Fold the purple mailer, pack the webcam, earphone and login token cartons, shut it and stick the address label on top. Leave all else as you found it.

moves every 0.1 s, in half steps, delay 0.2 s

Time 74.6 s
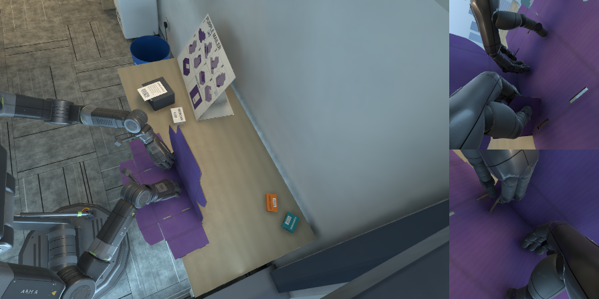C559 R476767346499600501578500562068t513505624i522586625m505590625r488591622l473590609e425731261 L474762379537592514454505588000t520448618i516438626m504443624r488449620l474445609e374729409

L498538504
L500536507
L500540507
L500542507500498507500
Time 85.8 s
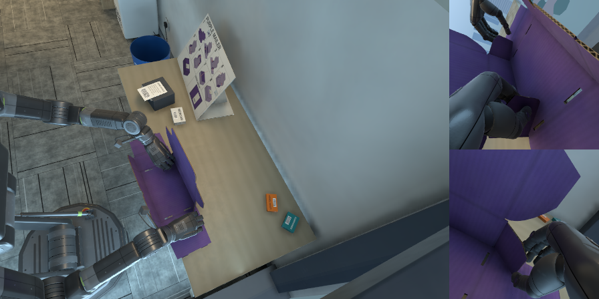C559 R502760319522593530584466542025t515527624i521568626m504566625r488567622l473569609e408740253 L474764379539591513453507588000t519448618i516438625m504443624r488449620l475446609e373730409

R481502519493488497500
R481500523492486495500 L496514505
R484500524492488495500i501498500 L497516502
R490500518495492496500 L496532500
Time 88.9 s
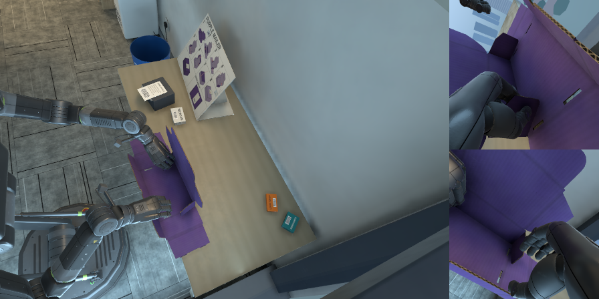C559 R472744323526596513585471544052t514513624i521580625m504580626r488581622l473583609e399743253 L474764379539591513453507588000t519448618i516438625m504443624r488449620l475445609e372730409

R504528500505500492500t501494500i500507500m500506500r500506500l500504500
R507524503503500493500t500498500i500502500m500502500r500502500
R513516506500500500500t500493500i500506500m500507500r500507500l501504500
R518508510498500504500t500498500i500502500m500502500r500502500l500503499
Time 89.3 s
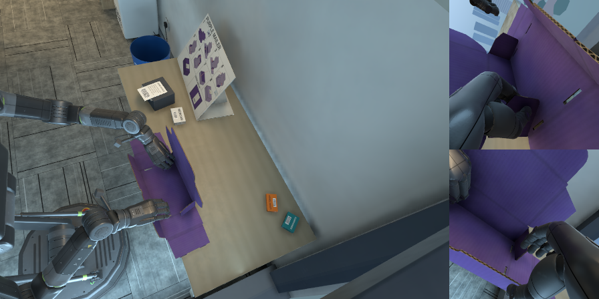C559 R471749323531594516583465543060t515510624i521584625m504584626r488585622l473586609e392744249 L474764379539591513453507588000t519448618i516438625m504443624r488449620l475445609e372730409

R521502511497500507500t500493500i500507500m500506500r500506500l500506498
R518502510497500507500t500497500i500503500m500502500r500502500l499504499
R518500510497500507500t500493500i500506500m500507500r500507500l499507497
R518500510497500507500t500497500i500502500m500503500r500503500
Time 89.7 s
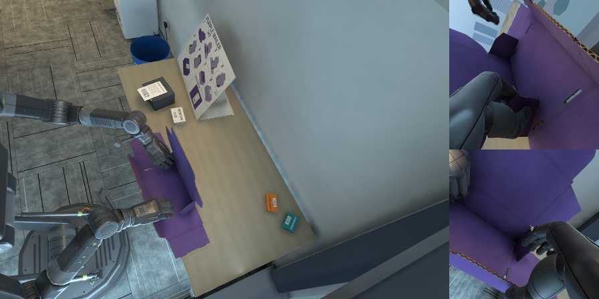C559 R474751324530594515584467543070t515504625i521590625m504589626r487590622l473589609e393744251 L474764379539591513453507588000t519448618i516438625m504443624r488449620l475445609e372730409

R521502511495500508500t500494500i500506500m500506500r500506500l500506497
R521502511495500508500i500503500l500502499
R519502512497500507500t500494500i500506500m500506500r500506500l500503499e529492506
R518502510497500507500i500503500l500501500e532490499
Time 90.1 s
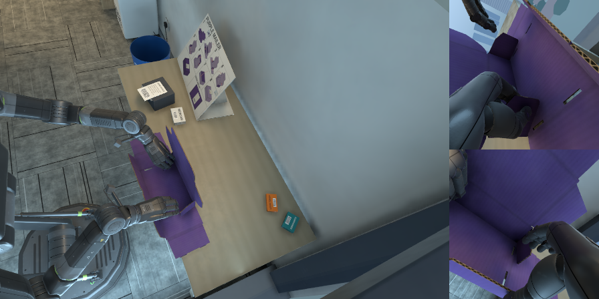C559 R477751326524596512586473544086t515495624i521597626m504596626r487597622l472597606e398744254 L474764379539591513453507588000t519448618i516438625m504443624r488449620l475445609e372730409

R520504509497500507500t501495498i500505499m500505499r500505500l500504498
R520504509497498507500t501496499m500504500l500504498
R520504509497500507500t500495498i500504499m500505500r500505500l500505497e527492509
R518502510495500508500e534488505
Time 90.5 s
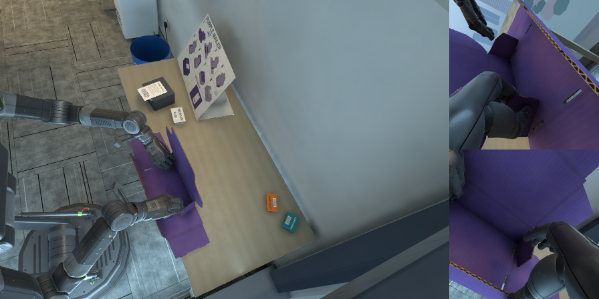C559 R480752328520597511587477545096t515488623i521602625m504602625r487603622l472600605e405742255 L474764379539591513453507588000t519448618i516438625m504443624r488449620l475445609e372730409

R515510509490500518500e546480507
R512518504485500528500t500501500e551476518
R508522502483500534500t500503501e549476526
R504526502482500535500t500504501e550474523
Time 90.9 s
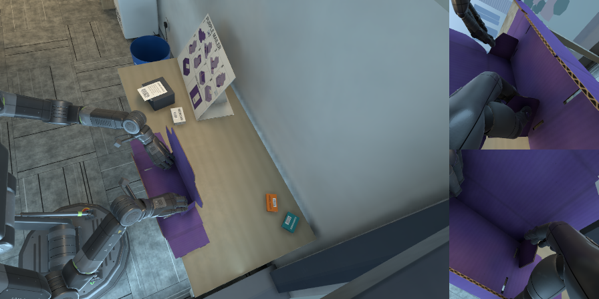C559 R483753329510599505588489546096t515484621i522605624m504606626r487607622l473602603e412739257 L474764379539591513453507588000t519448618i516438625m504443624r488449620l475445609e372730409

R501542502480500540500t502505502r500499500e551470518
R499558498479500546500t501505502e543472520 L496548500
R494570494476498552500t501505502e540472523 L496550500
R511506503499500503500t499505502i500498501m500496500r499494503l499500500e498502497 L508506502498500501500
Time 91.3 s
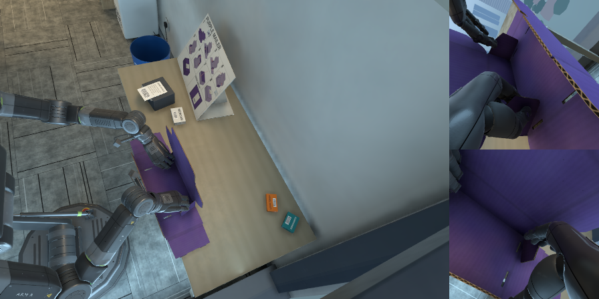C559 R483751329494600495589507545096t516487622i522605624m504606626r488608620l473602603e423733261 L473764380539591513453507588000t519448618i516439625m504443624r488448620l473445609e372730409

R510508501503500498500t499502501i499497501l500499501e486510492
Rr500493503
Rt499500500r500498501
Lr500501500l496498501
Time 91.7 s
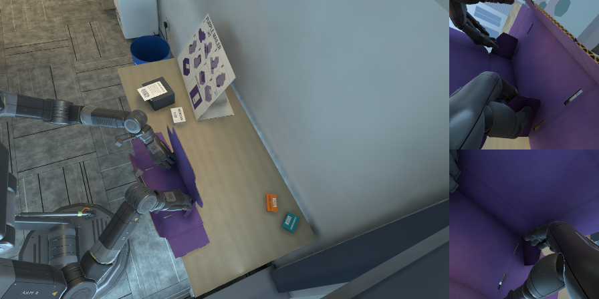C559 R486751330495600494589507544096t516492624i521603625m504603625r487602622l472601604e425731262 L475764380539591512454509588000t520448618i516439626m504443624r488449620l475447609e372730409

Rt500499500i500501500m500501500r501499500l500502499 L498508501
R497502499 L498506501
R497490499t500501500i500502500m501500500 L500504500
R498482501i501500500r501496501l500498501 L500502500
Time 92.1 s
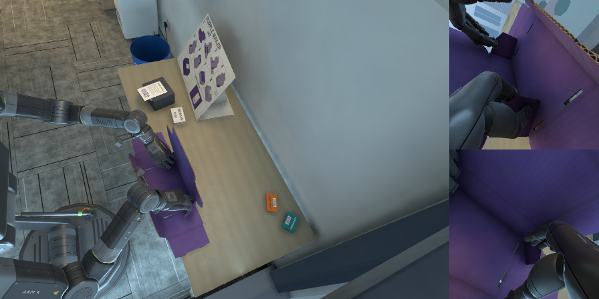C559 R485750329492599493589510544096t515492624i521602625m504603626r487605621l472602604e426730262 L475763380540591512453508588000t520448618i516439626m504443624r488448620l475446609e372730410

R500478500501500502500t500507502i500497501m500498500r500495500l500496502
R508488486510500496500t500517503i500492502m500495500 L500504500l495499500
R521498461521500489500t500503500i500499500r500497500l500499501
R529506444530500484500i500500499m500495500r500497500
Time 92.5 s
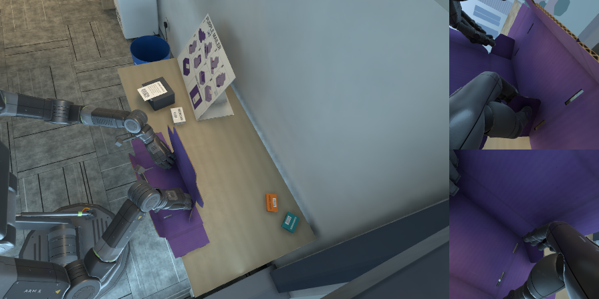C559 R485747330491599494589511545091t515495625i521600626m504602625r488599622l472600605e428729263 L475763380539591512453508588000t520448618i516439626m504443624r488448620l475446609e372730410

R532506441533502482500t500495498i500500499m500496500r500497500l500498501
R531510451529502487500t500500499i500498499m500495500r500496500l500496502
R532516464523502491500t500503500i500497500m500496500r500496500l500496502
R531522481515504498500t500504500i500496500m500495500r500495500l500496502
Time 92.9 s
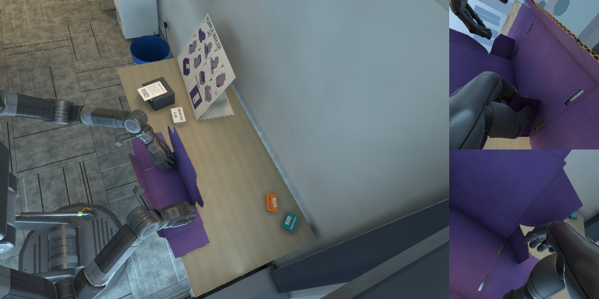C559 R492748320502599515589492544083t515498625i521597626m504596625r488596622l473597606e421733251 L475763380539591513453508588000t520448618i516439625m504443624r488449620l475446609e372730410

R529526494509504504500t500504500i500496500l500496501 Lr500502499l494498501
R524536501506502506500i500496500m500495500r500496500l500496502
R517548504t500503500i500497500r500496500l500497501
R504542502500502500500t500503500i500496500m500495500r500495500l500496501
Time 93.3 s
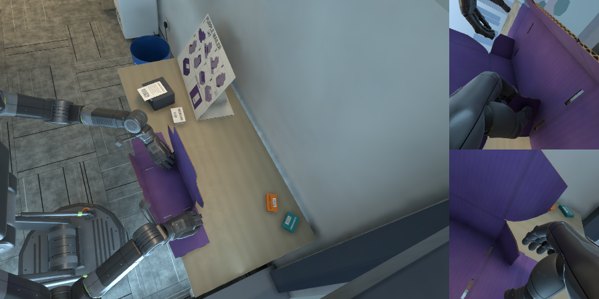C559 R498753316503597525590487541073t515503625i521592626m504590625r488591622l473591608e418734246 L475763380539591513453508588000t520448618i516439625m504443624r488449620l475446609e372730410

R492520502498500497500t500503500i500496500r500496500
R480502505494498494500t500503500i500496500m500497500r500497500l500497500 L501506502
R469498507492494491500t500503500i500496500 L501510502
R466498509491492489500t500503500i500496500 L502510503
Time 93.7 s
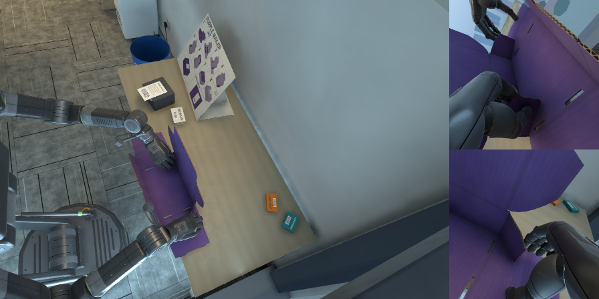C559 R498760317503597524590487541065t515506625i521588626m504585625r488585622l473587609e416735247 L475763380539591512453508588000t520448618i516439625m504443624r488449620l475446609e372730410

R468500513491490489500i500499500m500499500r500497500l500497500 L501510502501498502500
R473500517492492491500t500510500i500496500m500497500r500496500 Ll493498501
R476500522492492491500t501520498i500490499m500494499r500501500l500501500
R478500525492490491500t501519497i500489499r500502500 L502510503
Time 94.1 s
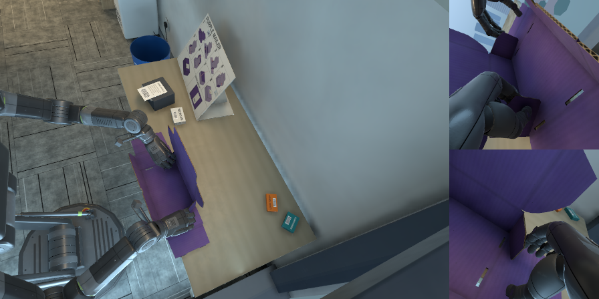C559 R493760319508598519587483547060t515509625i521585626m504584626r488584622l473585609e413737246 L475763380539591513453508588000t520448618i516439625m504443624r488449620l475446609e372730409

R480500529492490491500t499492500i501502500m500502500
R484502531495490491500t499485501i501507500 Lt499480488l492497501
R489502532499490494500i501509500
R496500535500492496500 L501518502
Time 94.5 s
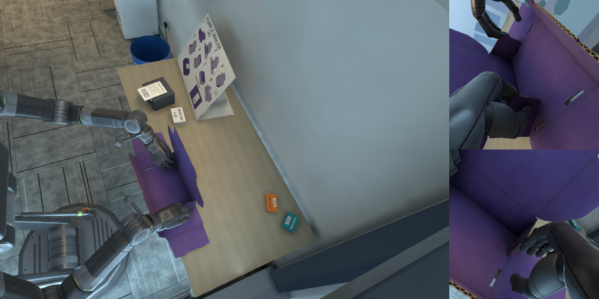C559 R488760324515598514582480554045t515520624i521579625m504581625r488584622l473586609e411738247 L475763380540591513453508588000t520448618i516439625m504443624r488449620l475446609e372730409

R501498539 L498532501
R505498542 L497536502
R512500539 L498534501t500481489l498500500
R513502532i500501501 L498534501
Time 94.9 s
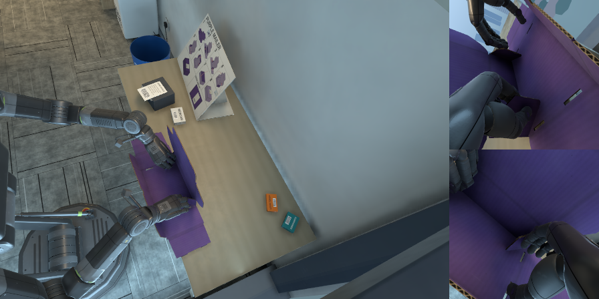C559 R487760331517598514579478557058t515511624i521585625m504583625r488584622l473586609e412738251 L475764380541590513453509588000t520448618i516439625m504443624r488449620l475445609e372730409

Ri500500501
R501498490
R494488468i500498500
R494476464i500498499 L499524503
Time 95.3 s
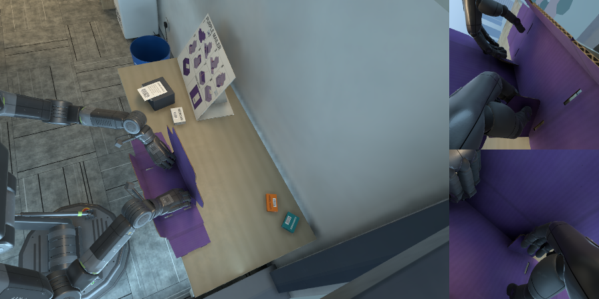C559 R488760336517598514579478557059t515510624i521586626m504583625r488584622l473586609e414738257 L475764380541590513453509588000t520448618i516439625m504443624r488449620l475446609e372730409

R499460475 L499506503
R505450485 L502500503
R504448488 L502500503
R501458490
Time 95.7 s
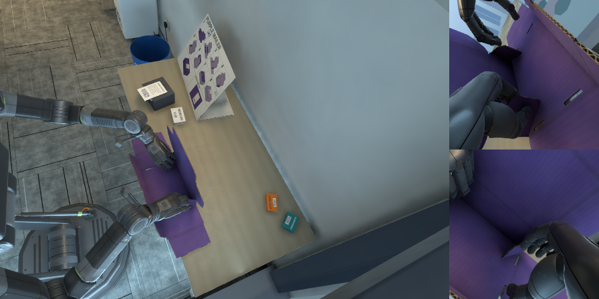C559 R487753330517598514579478557058t515510624i521583625m504583625r488584622l473586609e413738252 L475763380539591513453508588000t520448619i516439625m504443624r488449620l475446608e372730409

hold
hold
hold
hold
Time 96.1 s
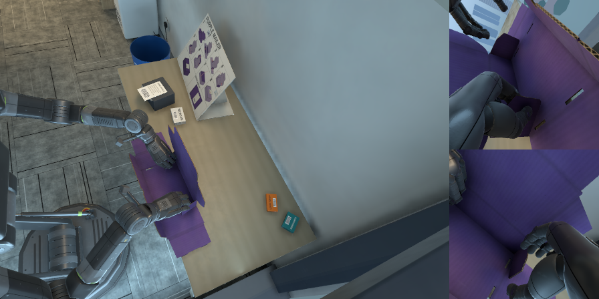C559 R487747328517598514579478557058t515510624i521583625m504583625r488584622l473586609e416736251 L475763380539591513453507588000t520448619i516439626m504443624r488449620l475446609e373729410

hold
R497496499
R496494498
hold
hold
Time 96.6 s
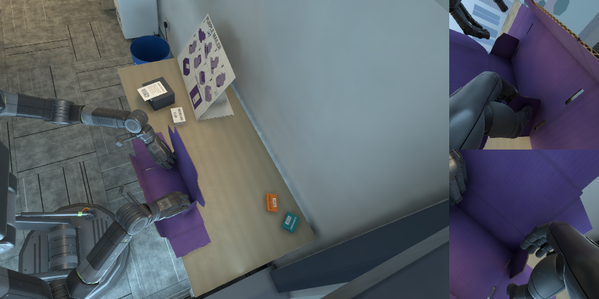C559 R487747329517598514579478557058t515510624i521583625m504583625r488584622l473586609e416736251 L475763380539591513453507588000t520448619i516439626m504443624r488449620l475446609e373729410

R496498498500502500500 L498506501
R481492493501508497500t500497500i500503500m500503500r500503500l500503500 L497520499
R467486488501514497500t500498500i500502500r500502500l500502500 L496536500
R459484483501518497500t500495500i500504500m500505500r500505500l500503500 L496536500
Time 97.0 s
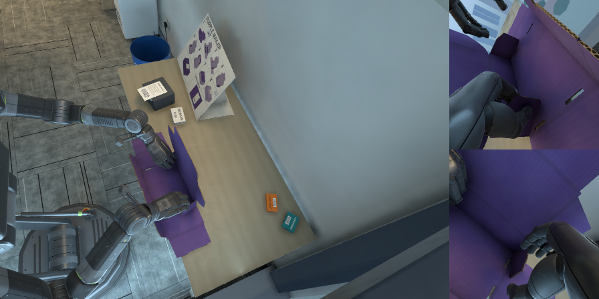C559 R487746328517598514579478557058t515510624i521583625m504583625r488584622l473586609e416736250 L475763380539591513453507588000t520448619i516439626m504443624r488449620l475446609e373729410

R462486484501520494500t500498500i500502500m500502500r500502500
R468498487501516494500t500495500i500505500m500505500r500505500l500504499
R474508488501508494500t500498500i500502500m500502500r500502500l500501500
R483518492501504494500t500494500i500505500m500506500r500505500l500505498
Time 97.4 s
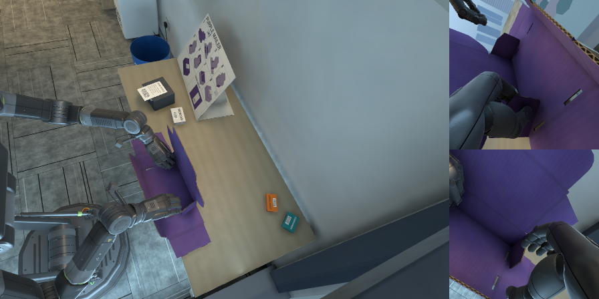C559 R479743325522597513585475547066t515506624i521587625m504587625r488588622l472590609e409739250 L475764380541590513453509588000t520448618i516439625m504443624r488449620l475446608e372730409

R490526495503502493500t500498500i500502500m500502500r500502500l500502499
R499530498t500494500i500506500m500506500r500506500l500505498
R506528501502500496500t500498500i500502500m500502500r500502500l500502499
R514520508500500500500t500494500i500506500m500506500r500506500l500505498
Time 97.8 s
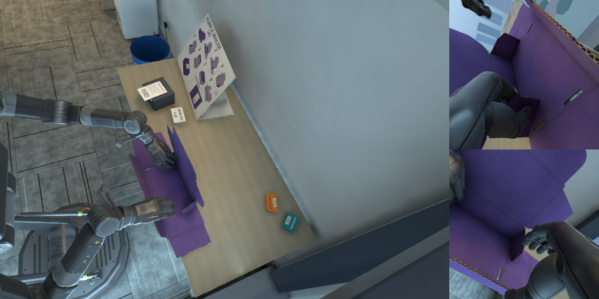C559 R474746323527595513585470542075t515502624i521592625m504592625r488592622l472594607e401742248 L475764380541590513453509588000t520448618i516439625m504443624r488449620l475446608e372730409

R521512511498500504500t500498500i500502500m500502500r500502500l500502499
R527504514495500508500t500494500i500505500m500506500r500506500l500504498
R527504514496500509500t500498500i500502500m500502500r500502500l500502499
R527504514496498509500t500494499i500506500m500506500r500506500l500504498
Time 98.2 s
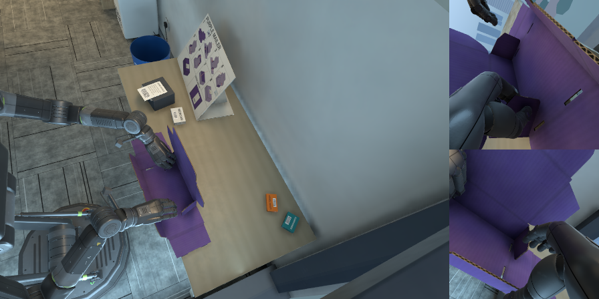C559 R476750324527595513585470542086t515497624i521597625m504597625r487598622l472598606e400742248 L475764380541590513453509588000t520448618i516439625m504443624r488449620l475446608e372730409

R526504512496500509500t500498500i500503500m500503500r500503500l500502499
R526502512495500510500t500495499i500505499m500506500r500506500l500504498
R526502512495500508500t500497499
R520502509498500504500
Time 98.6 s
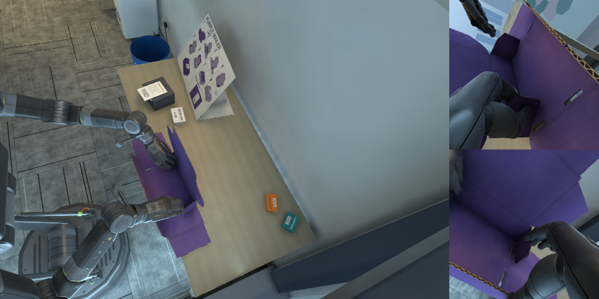C559 R481751326521597511587477543096t515490624i521604625m504603625r487603622l472602604e407740252 L475764380541590513453509588000t520448618i516439625m504443624r488449620l475446608e372730409

R508504505498500504500t501499500
R504508502495500510500
R507512503489500521500t501502501
R508514502488500526500
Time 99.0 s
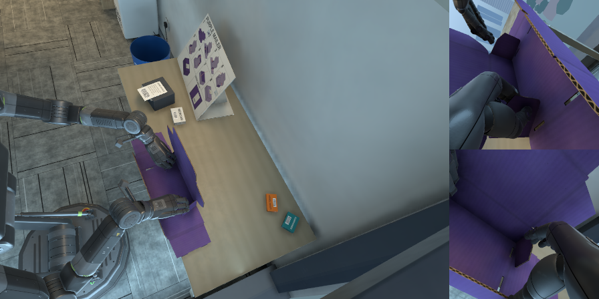C559 R484751327517598508588482544096t515485622i521606624m504606626r487607622l472604602e411739255 L475764380541590513453509588000t520448618i516439625m504443624r488449620l475446608e372730409

R507516503488500526500t500503501e539482521
R503518505486500527500e544476515 L497526502
R500522507485500528500t500503501e546472514 L497518502
R497524507486500530500t500503501r501499500e540472520
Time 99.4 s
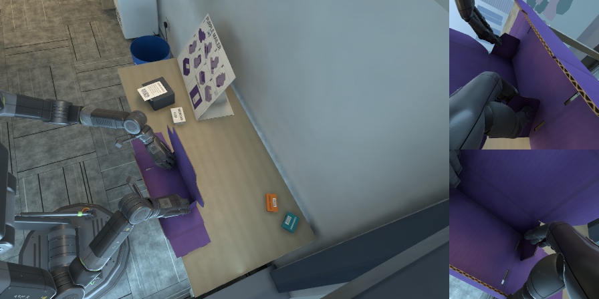C559 R484754327502600502589497545096t516486622i521606624m504606625r487607622l472604602e417736260 L475764380541590513453509588000t520448618i516439625m504443624r488449620l475446608e372730409

R493524507484500531500e539472521 L498518501
R490520506484498531500t500504501r503497500e539470518
R488520507485498528500t501504501e540468515
R488516512479498515500r505495501e536468516
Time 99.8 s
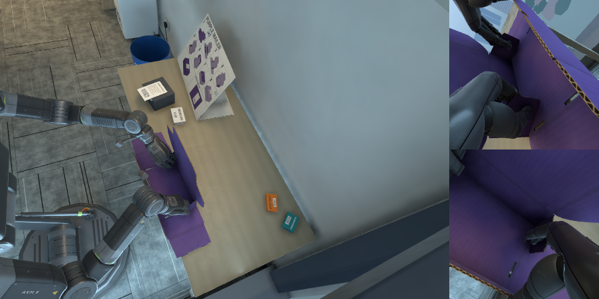C559 R483758328480597490587523543096t514486622i521606624m504606625r485610621l472604602e426730263 L475764380540591513453508588000t520448619i516439625m504444624r488449620l475446608e372730409

R488512515475498501500t502503501r505493502e529472517
R487518513482498497500r506493502e517482508
R488526507r506494502e506494499
R487526506t503504501
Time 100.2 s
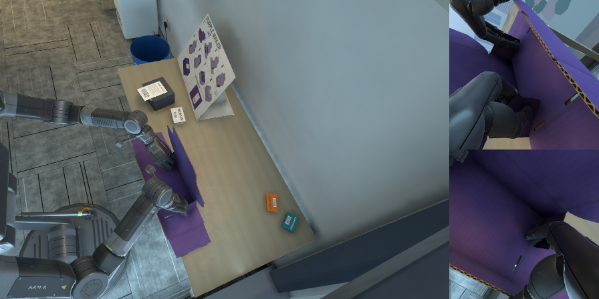C559 R481760328469592478584537538096t514488623i521606624m504606625r485609620l472604602e434723266 L475764380540591513453508588000t520448619i516439625m504444624r488449620l475447608e372730410

Rt504505502
Rt503506502m499500500r506496502 Lr500501500l497499501
hold
Rt502507502r506496502
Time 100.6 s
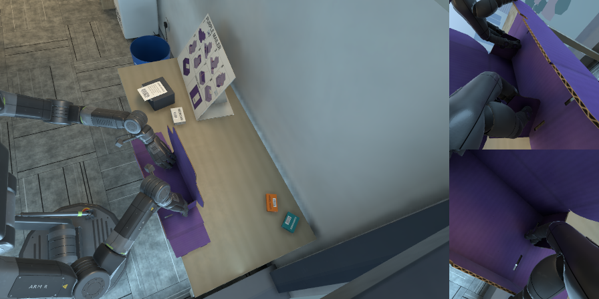C559 R481761328471592474586537535096t515487622i521606624m505606625r486607621l472604602e435722265 L475764380540591513453508588000t520448619i516439625m504444624r488449620l475446608e372730409

R488518507t502506501r507495502
Rt502504500m498501499
R490520504t501502500r507494502
R494522499
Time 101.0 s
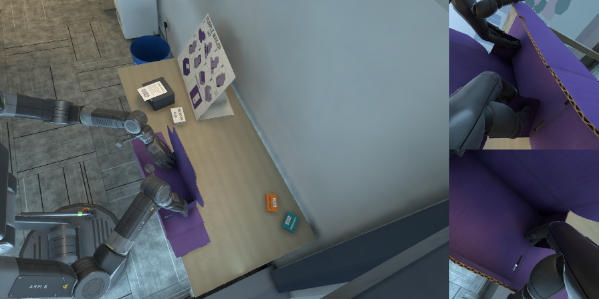C559 R481761328471592474586537535096t516490623i521606624m505606626r486608621l472604602e435722265 L475764380540591513453508588000t520448619i516439625m504444624r488449620l475446609e372730409

R493524497
R493524500t499501500m497503500r506494501
R493526500m496504500r505495501
Rt498502500m496505500
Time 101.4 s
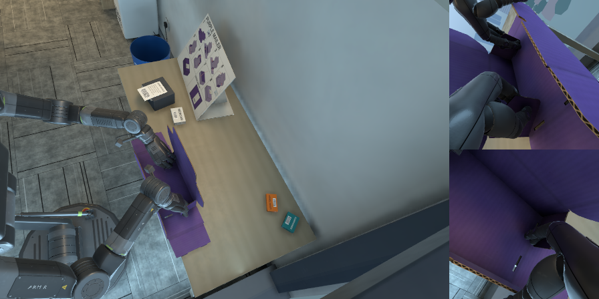C559 R482762328472593475586536536096t517490623i522606624m506604625r488607622l472604602e435723264 L475764380540591513453508588000t520448619i516439625m504443624r488449620l475446609e372730409

Ri499500500
Rm496506500r505497500
Rm495507499
Rt498501500r504498500
Rm495508499r504499500
R493526500m494508499r504500500
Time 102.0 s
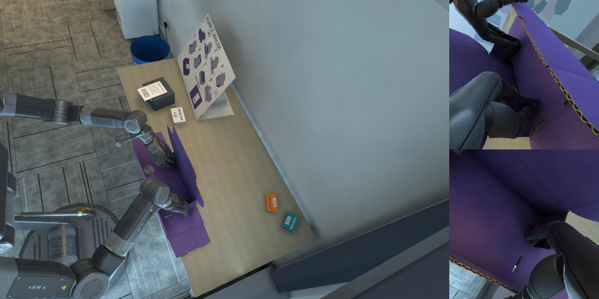C559 R482762328473593475586535537096t516491623i521606624m505604625r488604622l472604602e435723264 L475764380540591513453508588000t520448619i516439625m504443624r488449620l475446609e372730409

R493528500m494509499 Lm500508496r500502499
Ri501500500
Rm494510499r505499500
Rr505499500
Rm494511499
Rr505500501
Rt500501501m493512499
Rm493513498
hold
Rm493514498r505497500
